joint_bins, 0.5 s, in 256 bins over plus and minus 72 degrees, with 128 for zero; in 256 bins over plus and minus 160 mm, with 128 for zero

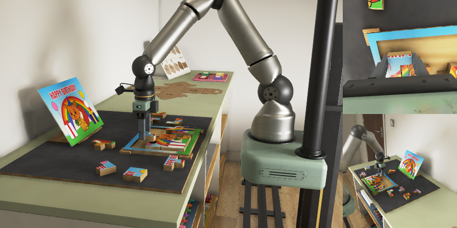R joints 18 29 44 117 -29 45 -136, 461 139 856, 0 0 -100, 0 -100 0, 50. Torso joints 444. Camera 124 1250 1242, 21 -94 -26, -98 -22 0

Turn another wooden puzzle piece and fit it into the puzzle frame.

127 129 127 129 127 127 129 95 128
